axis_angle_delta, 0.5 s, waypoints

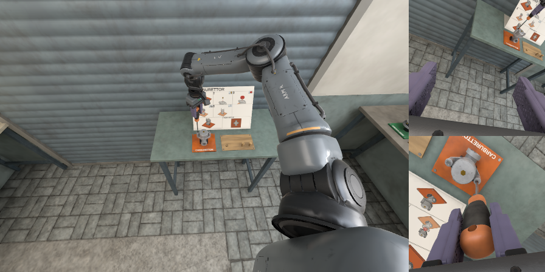R 483 -605 285, 0 0 -100, 31 95 0, 33. L 546 244 498, 24 -82 -53, -85 -44 30, 94. Base. Head -65 52. Camera 191 -68 862, 26 -56 -79, -91 -42 0

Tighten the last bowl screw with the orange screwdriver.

right position: 0.0 0.0 0.6; rotation: 0.00 -0.02 -1.00 14.5; gripper: 2.3
left position: 0.0 0.1 0.0
base: 0.0 0.0 0.0
head: 0.1 0.0
